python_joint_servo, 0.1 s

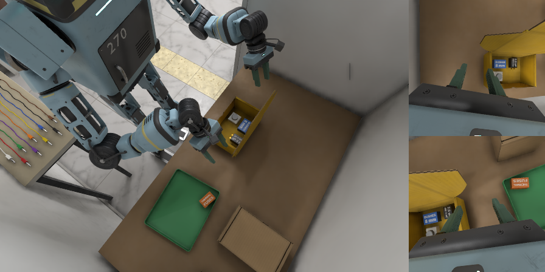R joints 39 21 -41 105 11 -93 52, 512 -170 122, 54 -9 -84, -18 -98 0, 68. L joints 39 11 -17 100 25 -96 6, 541 163 169, 44 -24 -87, -34 -94 9, 45. Torso joints 515. Base. Camera 608 -405 876, -21 33 -92, 89 46 -4
right.servo_j([0.688, 0.375, -0.717, 1.836, 0.194, -1.631, 0.909])
right.gripper.move(0.068)
left.servo_j([0.686, 0.192, -0.300, 1.742, 0.444, -1.675, 0.097])
left.gripper.move(0.045)
torso.move(0.515)
base.move(0.000, 0.000, 0.000)

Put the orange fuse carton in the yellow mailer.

right.servo_j([0.650, 0.464, -0.646, 1.865, 0.264, -1.615, 0.899])
left.servo_j([0.685, 0.192, -0.300, 1.739, 0.444, -1.673, 0.097])
